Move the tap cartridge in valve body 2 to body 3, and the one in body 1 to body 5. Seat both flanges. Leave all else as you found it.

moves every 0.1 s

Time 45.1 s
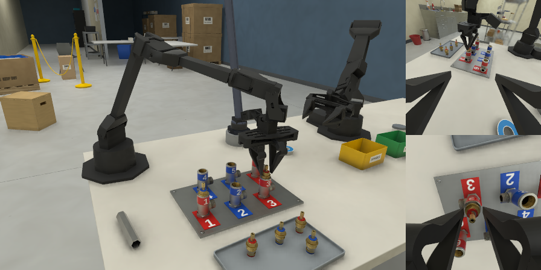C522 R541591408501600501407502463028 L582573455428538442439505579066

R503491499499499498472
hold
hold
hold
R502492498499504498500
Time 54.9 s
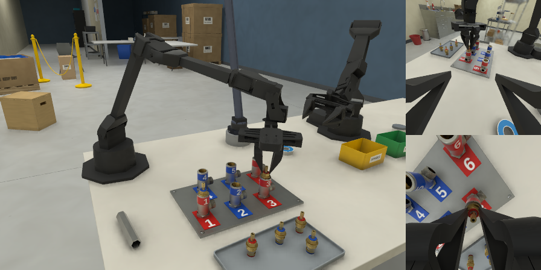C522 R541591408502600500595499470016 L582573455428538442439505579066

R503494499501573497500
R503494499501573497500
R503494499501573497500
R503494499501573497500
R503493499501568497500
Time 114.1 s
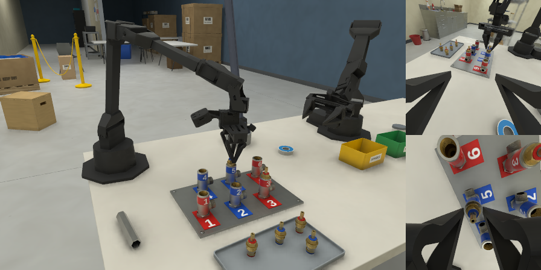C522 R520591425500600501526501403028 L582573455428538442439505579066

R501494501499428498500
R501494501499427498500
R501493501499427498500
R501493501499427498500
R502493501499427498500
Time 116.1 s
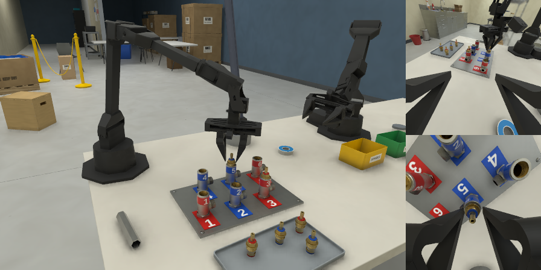C522 R520591425500600501400500509028 L582573455428538442439505579066

R503492500498436497500
R503492500499459497500
hold
hold
R503492500499498498472
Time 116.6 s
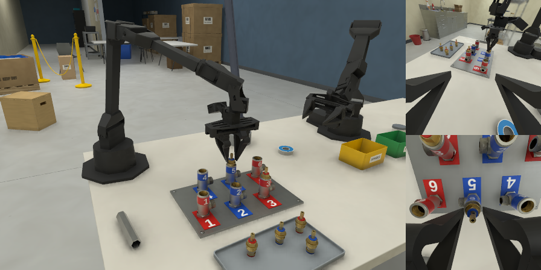C522 R520591425500600501411501454028 L582573455428538442439505579066

hold
hold
hold
R502493499500502498500
R502493499500520498500
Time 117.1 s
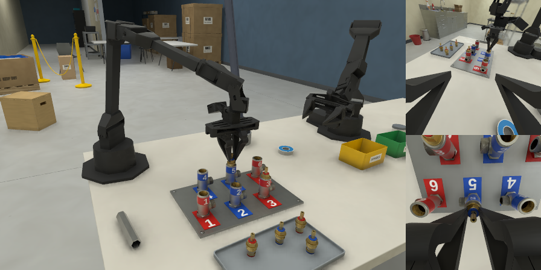C522 R520591425500600501412501453016 L582573455428538442439505579066

R502493499500544498500
R502493499500564498500
R502493499500571498500
R501493499500573498500
R501493499500573498500
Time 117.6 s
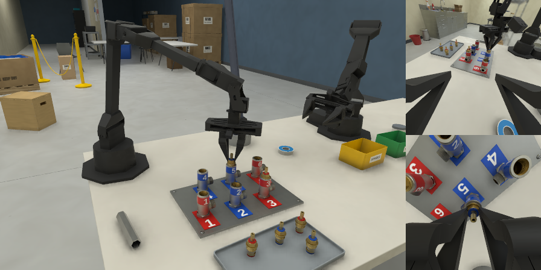C522 R521591425501600501406500534016 L582573455428538442439505579066

R501493499501573498500
R501493499501573499500
R500493499501573499500
R500493500501573499500
R500493500501573499500
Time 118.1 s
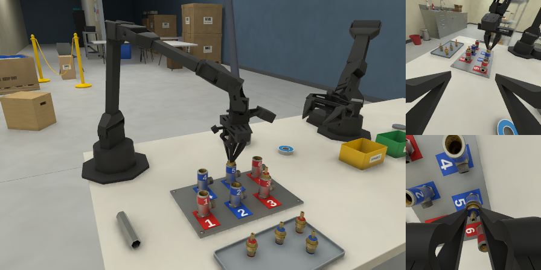C522 R521591425501600501486500599016 L582573455428538442439505579066

R500493501501574499500
R500493501501573499500
R500493501501573499500
R500493502501573498500
R501493502501573498500
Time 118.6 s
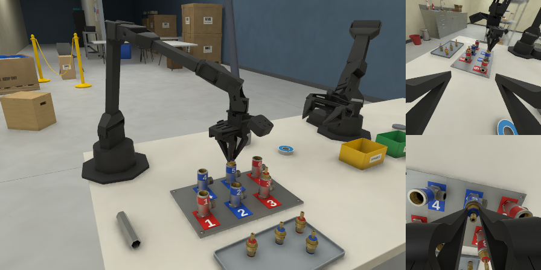C522 R521591425501600500582499557016 L582573455428538442439505579066

R501493502501573498500
R501493502501573498500
R502493502501573498500
R502493502501573498500
R502493502501572497500
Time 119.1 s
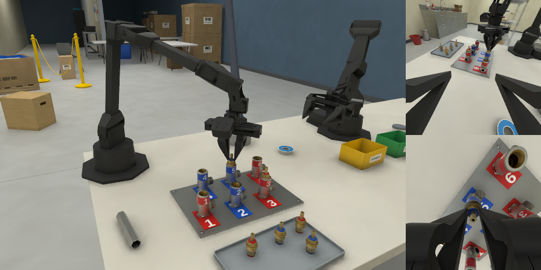C522 R520591425501600500588499453016 L582573455428538442439505579066

R503493501501572497500
R503493501501572497500
R503493501501571497500
R503493500501554497500
R503493500500530497500
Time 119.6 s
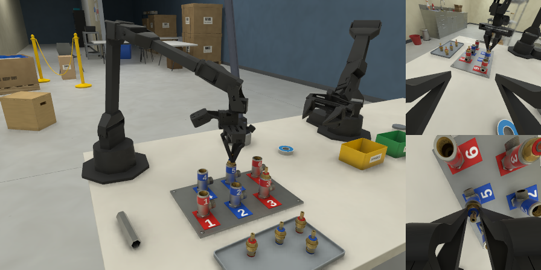C522 R520591425501600501505500400016 L582573455428538442439505579066

hold
hold
R503494499499499498500
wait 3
R503494499499499498512
hold
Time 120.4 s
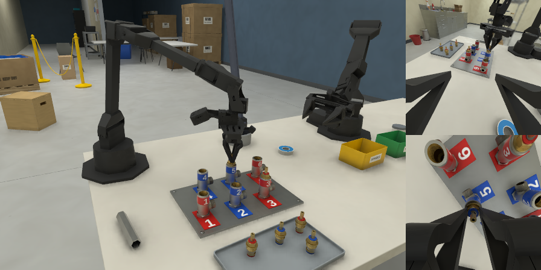C522 R520591425501600500497500400021 L582573455428538442439505579066

hold
hold
R503494500499495497500
R503493500499475497500
R503493501498452497500
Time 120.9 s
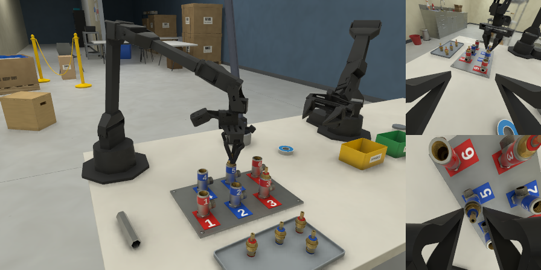C522 R520591425501600500512500401028 L582573455428538442439505579066

R503492501498434497500
R503492501498428497500
R503492501498427498500
R503492501498428498500
R502492501498428498500
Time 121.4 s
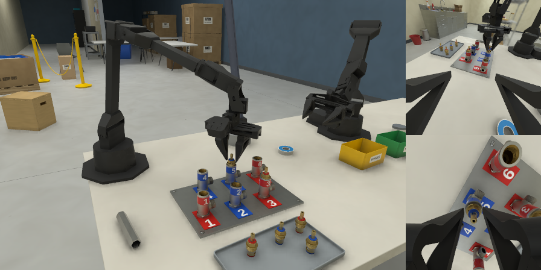C522 R520592425501600500588499452028 L582573455428538442439505579066

R502493501498427498500
R502493501498427497500
R502493501498427497500
R502492501498427497500
R502492500497427497500
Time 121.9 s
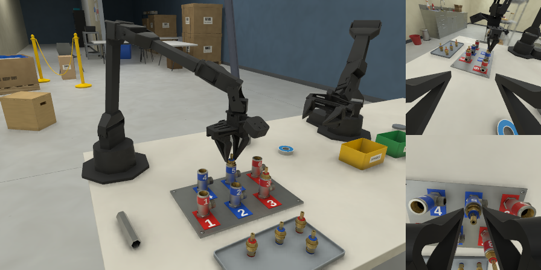C522 R520592425501600501576498565028 L582573455428538442439505579066

R502492500497427497500
R503492500497427497500
R503491500497427497500
R503491500497427497500
R503491500497427497500
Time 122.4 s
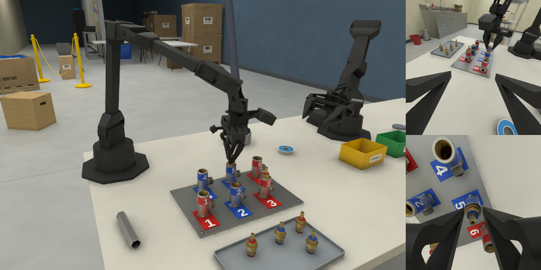C522 R520592425501600501478500598028 L582573455428538442439505579066

R503491500497427497500
R503491500497427497500
R503492500498427497500
R503491500498426497500
R503491500498427497500
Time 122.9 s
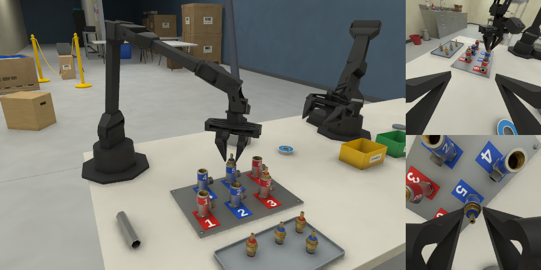C522 R520592425501600501403501525028 L582573455428538442439505579066

R503491500497427497500
R503492499497433497500
R503492499498454497500
hold
R503492500499493498500
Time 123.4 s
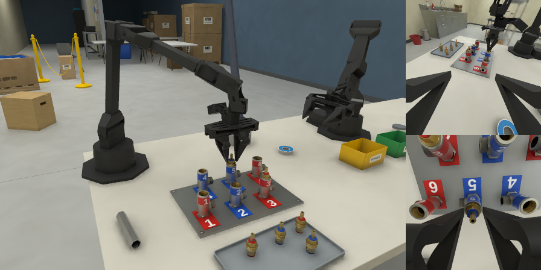C522 R520592425501600501411501455028 L582573455428538442439505579066

hold
hold
R503492500499499498472
hold
hold
hold
